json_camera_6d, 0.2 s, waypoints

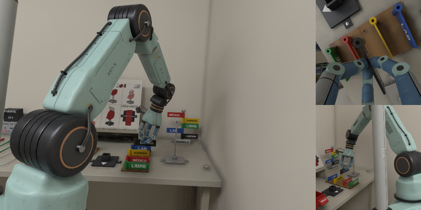R -61 163 902, -35 92 16, 82 22 53, 0, tips 0 -7 145, 9 6 147, -5 2 145. Base. Camera 407, 4 -99 -16
{"arm": {"position": [-0.061, 0.163, 0.902], "rotation": [-0.450, -0.318, 0.835, 0.822, 0.218, 0.526], "gripper": 0.000, "thumb": [0.000, -0.007, 0.145], "index": [0.009, 0.006, 0.147], "middle": [-0.005, 0.002, 0.145]}, "base": [0.000, 0.000, 0.000]}

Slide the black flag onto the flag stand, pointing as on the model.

{"arm": {"position": [-0.018, 0.126, 0.890], "rotation": [-0.456, -0.317, 0.832, 0.815, 0.227, 0.533], "gripper": 0.024, "thumb": [0.000, 0.014, 0.131], "index": [-0.020, -0.011, 0.124], "middle": [0.020, -0.011, 0.123]}, "base": [0.000, 0.000, 0.000]}
